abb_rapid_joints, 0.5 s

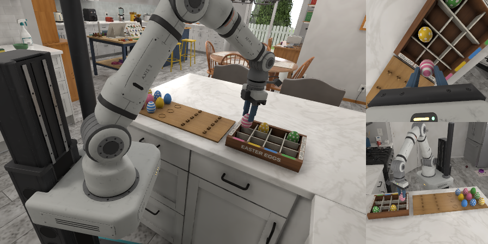R joints -39 28 94 0 58 17, 492 349 105, 0 0 -100, 37 -93 0, 36. Torso joints 508. Base. Camera 322 -434 475, -11 87 -48, 99 15 6
MoveAbsJ [-38.9,28.2,94.0,0.0,57.9,17.0], vmax, fine, tool0;
g_MoveTo 36.0;
Set_torso [508.3];
Set_base [0.0,0.0,0.0];

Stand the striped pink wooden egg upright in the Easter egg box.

MoveAbsJ [-38.7,29.2,93.9,-0.2,56.8,16.9], vmax, fine, tool0;
g_MoveTo 33.1;
Set_base [0.1,0.0,0.0];
